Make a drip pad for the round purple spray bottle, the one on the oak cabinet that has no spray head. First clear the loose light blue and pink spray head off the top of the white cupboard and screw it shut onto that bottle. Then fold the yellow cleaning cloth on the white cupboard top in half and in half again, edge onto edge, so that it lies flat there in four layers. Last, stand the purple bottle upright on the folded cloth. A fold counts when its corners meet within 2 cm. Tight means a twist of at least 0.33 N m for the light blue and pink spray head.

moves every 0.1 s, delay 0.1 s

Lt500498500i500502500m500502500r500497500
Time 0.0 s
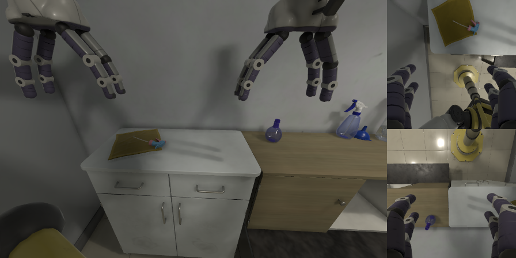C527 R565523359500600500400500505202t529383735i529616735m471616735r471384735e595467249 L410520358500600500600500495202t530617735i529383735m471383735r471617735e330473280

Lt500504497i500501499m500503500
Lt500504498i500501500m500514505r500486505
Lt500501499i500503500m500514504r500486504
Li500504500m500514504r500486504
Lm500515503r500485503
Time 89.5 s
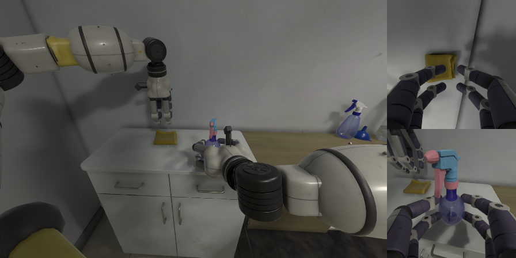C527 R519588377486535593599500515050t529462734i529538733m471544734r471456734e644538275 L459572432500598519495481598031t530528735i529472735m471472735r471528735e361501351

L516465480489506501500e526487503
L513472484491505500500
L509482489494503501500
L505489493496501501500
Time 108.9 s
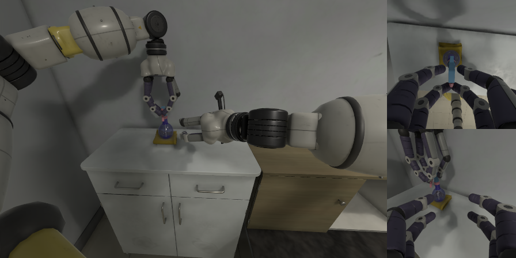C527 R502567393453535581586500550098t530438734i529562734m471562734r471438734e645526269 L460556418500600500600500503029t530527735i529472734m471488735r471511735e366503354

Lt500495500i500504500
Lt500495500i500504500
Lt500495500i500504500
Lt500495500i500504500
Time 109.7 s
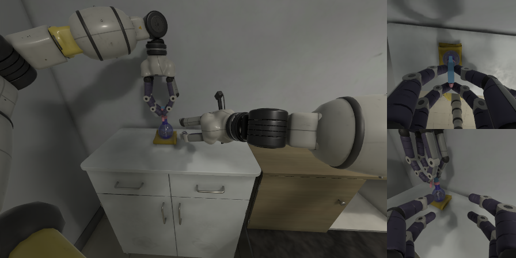C527 R502567393453535581586500550098t530438734i529562734m471562734r471438734e645526269 L460557418500600500600500502014t530518735i529478734m471489735r471511735e366503354

Lt500490496r500484493
hold
hold
L500495499
L500492498
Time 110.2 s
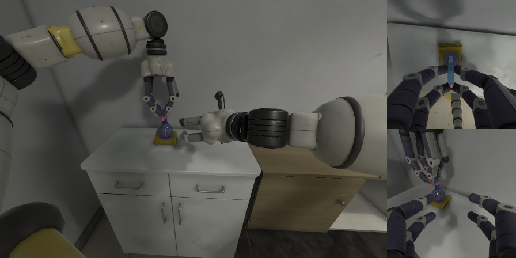C527 R502567393453535581586500550098t530438734i529562734m471562734r471438734e645526269 L460556418500600500600500503011t530516734i529479734m471490735r471510735e366503354

L501494496502501501500
L502500494504502502500
L502505495503502502500
L501507496502502501500
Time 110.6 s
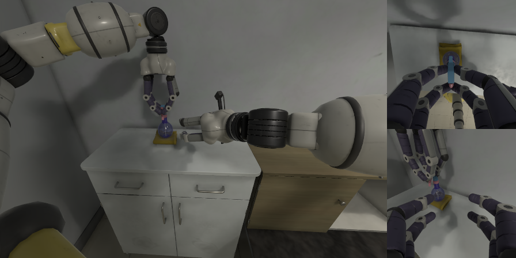C527 R502567393453535581586500550098t530438734i529562734m471562734r471438734e645526269 L461555416498600504600502501011t530516734i529479734m471490735r471510735e365501353

L500508499
L499507500
hold
L500501500
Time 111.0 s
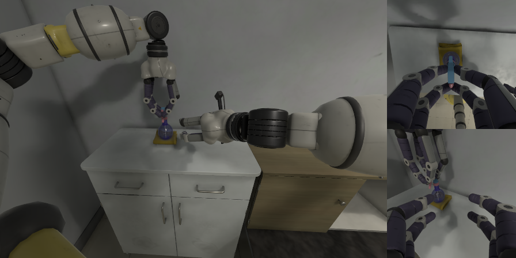C527 R502567393453535581586500550098t530438734i529562734m471562734r471438734e645526269 L461558415498600505600502499011t530516734i529479734m471490735r471510735e364502353

hold
hold
Lt500504499i500497500m500497500r500503500
hold
Lt500504499m500497500r500503500
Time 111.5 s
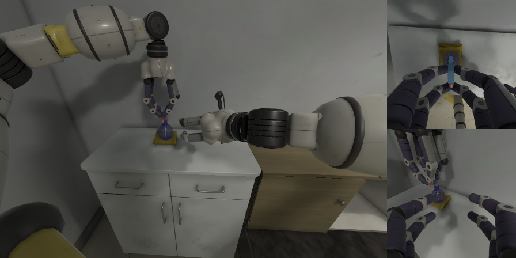C527 R502567393453535581586500550098t530438734i529562734m471562734r471438734e645526269 L461558415498600505600502499013t530518734i529479734m471489735r471510735e364502353

Lt500505499i500497499m500497500r500503500
Lt500507500i500497499
Lt500508501i500496500
Lt500509502i500494501
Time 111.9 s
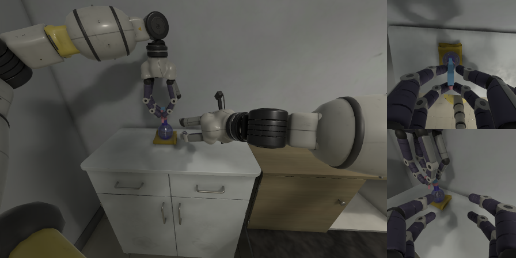C527 R502567393453535581586500550098t530438734i529562734m471562734r471438734e645526269 L461558415498600505600502499023t530524733i529475733m471485735r471514735e364502353

Li500494502
Li500494501
hold
hold
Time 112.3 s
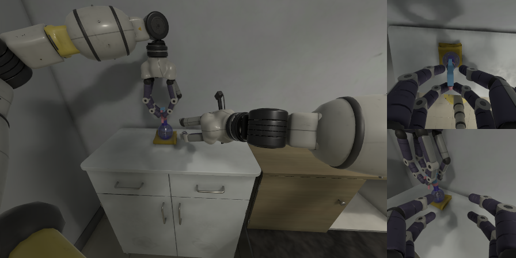C527 R502567393453535581586500550098t530438734i529562734m471562734r471438734e645526269 L461558415498600505600502499039t530533734i529469734m471485735r471515735e364502353

L500500497
L500500493
L500499491
L500499492e496503500
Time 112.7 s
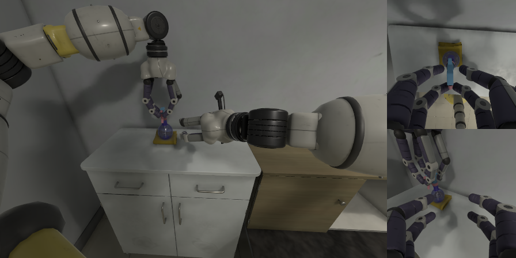C527 R502567393453535581586500550098t530438734i529562734m471562734r471438734e645526269 L461558414498600505600502499041t530533734i529467734m471485735r471515735e363502352

L500500496e498503501
hold
hold
hold
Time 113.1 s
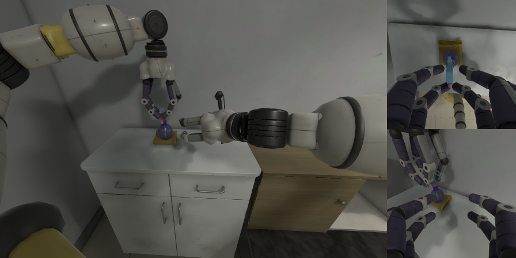C527 R502567393453535581586500550098t530438734i529562734m471562734r471438734e645526269 L461558412498600505600502499041t530533734i529467734m471485735r471515735e362502352

hold
L500498503499499499500t500495500i500505500m500505500r500494500
L499497505497498499500
L499496507497498498500t500495500m500506499
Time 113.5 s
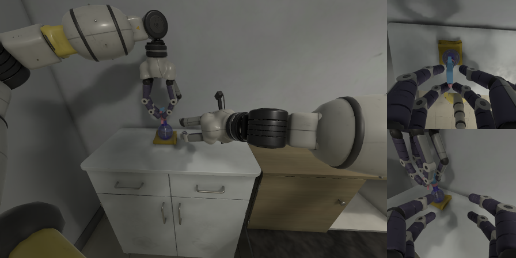C527 R502567393453535581586500550098t530438734i529562734m471562734r471438734e645526269 L461558412498600504600502500039t530532734i529468734m471486735r471514735e363502352

L499497506497499498500t500495500i500505500m500503499
L499498503t500495500r500498499
Lt500495500i500505500
Lt500495500i500505500
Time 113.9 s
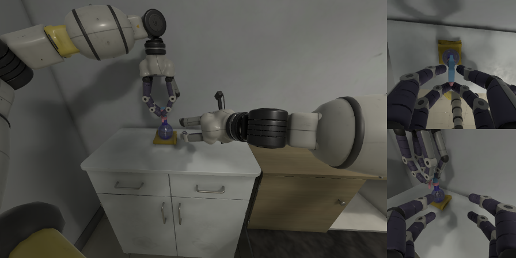C527 R502567393453535581586500550098t530438734i529562734m471562734r471438734e645526269 L461556414501600500600499502025t530525734i529474734m471489735r471511736e364503353

Lt500495500i500505500
Lt500495500i500505500
Lt500495500i500505500
Lt500498499i500503499m500505498r500494498
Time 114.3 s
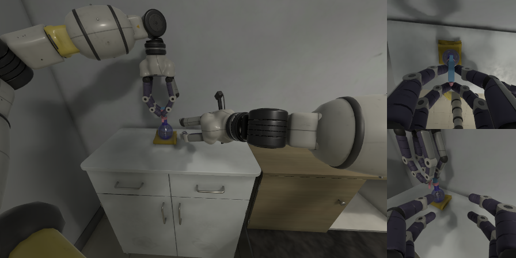C527 R502567393453535581586500550098t530438734i529562734m471562734r471438734e645526269 L461556414501600500600499502015t530519735i529479735m471488735r471511736e364502353

Lt500495497i500510496m500511496r500488495
Lt500491495i500516493m500517493r500482492
Lt500491496i500513494m500512495r500488494
Lt500493497i500510496m500510495r500489495
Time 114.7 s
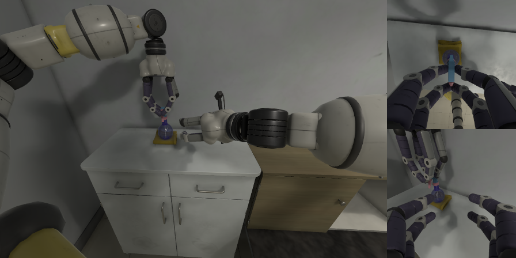C527 R502567393453535581586500550098t530438734i529562734m471562734r471438734e645526269 L461556414501600500600499502012t530518734i529480734m471491734r471508734e364502353

hold
L500499500
L500495499
L499493497499500500500
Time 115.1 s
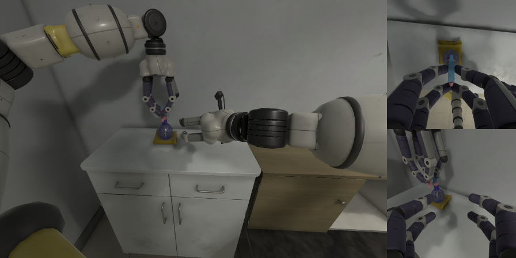C527 R502567393453535581586500550098t530438734i529562734m471562734r471438734e645526269 L461556414501600500600499502012t530518734i529480734m471491734r471508734e364502353

L499497495
L499504495498500500500
L499508497
L499507500
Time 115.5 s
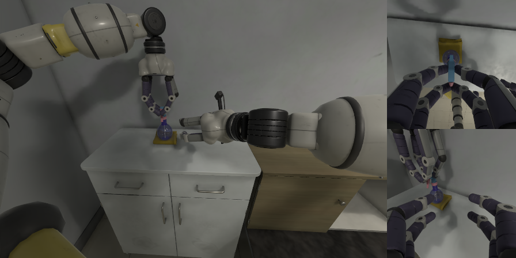C527 R502567393453535581586500550098t530438734i529562734m471562734r471438734e645526269 L460556412501600498600500502012t530518734i529480734m471491734r471508734e364502353

L500504500
Li500511496m500512495r500488495
hold
Lt500492497i500512495r500487494
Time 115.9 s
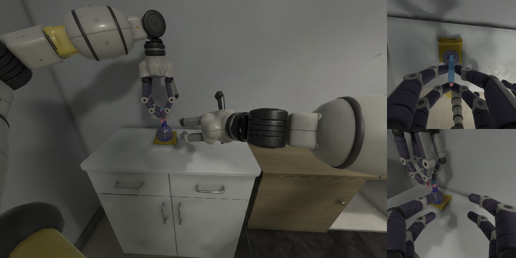C527 R502567393453535581586500550098t530438734i529562734m471562734r471438734e645526269 L460557412501600498600500502012t530518734i529480734m471491734r471508734e363503353

Lt500504499i500497499m500496500r500503500
hold
Lt500504499
Lt500505500i500497500m500497501r500503500
Lt500508501i500495501r500504500
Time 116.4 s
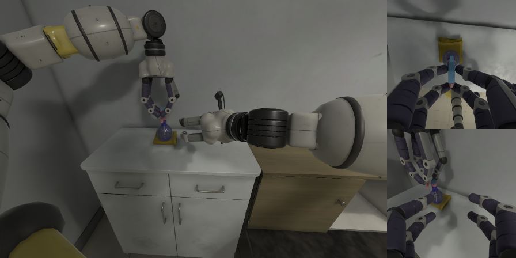C527 R502567393453535581586500550098t530438734i529562734m471562734r471438734e645526269 L460557412501600498600500502019t530522733i529478733m471487734r471511734e363503353

Lt500509501i500495500r500504500
Lt500507501i500494501m500499500
Lt500504501i500494501
Li500494501
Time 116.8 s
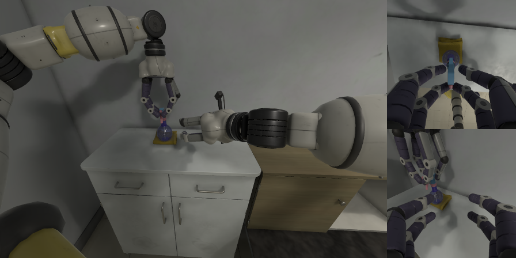C527 R502567393453535581586500550098t530438734i529562734m471562734r471438734e645526269 L460557412501600498600499502035t530532734i529472734m471485735r471515734e363503353

hold
hold
L500500497
L500499494
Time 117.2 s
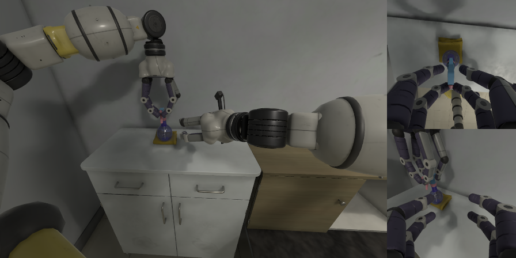C527 R502567393453535581586500550098t530438734i529562734m471562734r471438734e645526269 L460557412501600498600500502041t530533734i529467734m471485735r471515734e363503353

L500499493
L500500494
hold
L500500499500500500500
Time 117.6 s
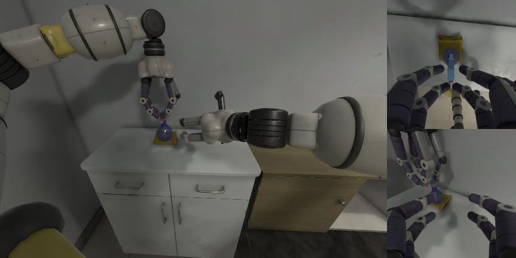C527 R502567393453535581586500550098t530438734i529562734m471562734r471438734e645526269 L460557410500600498600500502041t530533734i529467734m471485735r471515734e362502352

hold
hold
hold
L500499495t500506500i500494500m500476500r500524500
L500496491t500509500i500490500m500473500r500528500e497501499
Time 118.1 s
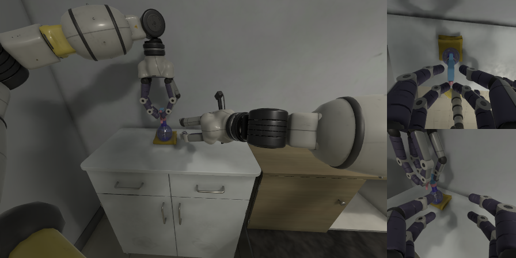C527 R502567393453535581586500550098t530438734i529562734m471562734r471438734e645526269 L460557410500600498600500502041t530533734i529467734m471485735r471515734e362502352

L500488490t500508500i500492500e499498498
L500480492m500490500e502493497
L501473493e505489495
L501470491e507488495
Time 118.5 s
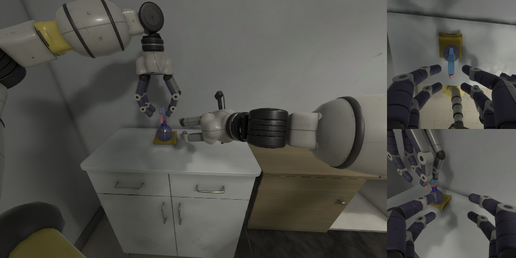C527 R502567393453535581586500550098t530438734i529562734m471562734r471438734e645526269 L460552406501600499600499502059t530542735i529458735m471458735r471542734e361501351

L501468484e505487493
L500466479e503485491
L500471478e502487491
L501477481
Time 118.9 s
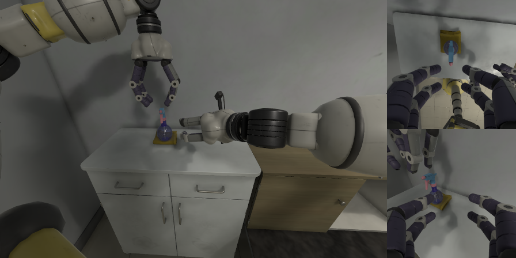C527 R502567393453535581586500550098t530438734i529562734m471562734r471438734e645526269 L460538399501600499600499502059t530543735i529458735m471457735r471543734e363496348

L501484486
L501488489e503489492
L500494494
hold
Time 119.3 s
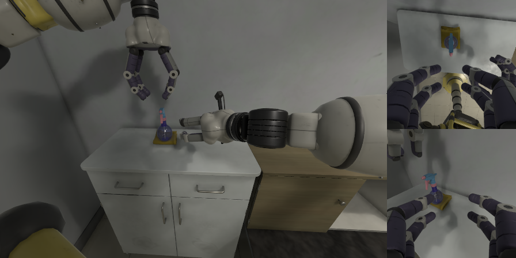C527 R502567393453535581586500550098t530438734i529562734m471562734r471438734e645526269 L461530392501600499600499502059t530543735i529458735m471457735r471543734e363491344

hold
hold
hold
hold
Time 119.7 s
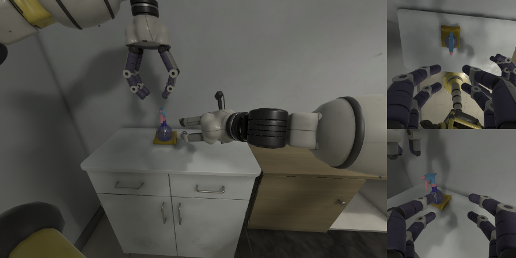C527 R502567393453535581586500550098t530438734i529562734m471562734r471438734e645526269 L460529392500600498600500502059t530543735i529458735m471457735r471543734e363490343

hold
hold
hold
hold
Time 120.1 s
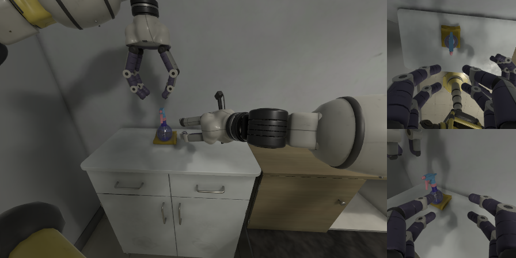C527 R502566393453535581586500550098t530438734i529562734m471562734r471438734e645526269 L460529392500600498600500502059t530543735i529458735m471457735r471543734e363490343

hold
hold
hold
hold
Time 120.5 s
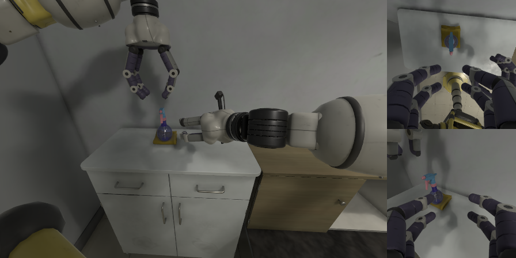C527 R502567393453535581586500550098t530438734i529562734m471562734r471438734e645526269 L460529392500600498600500502059t530543735i529458735m471457735r471543734e363490343

done
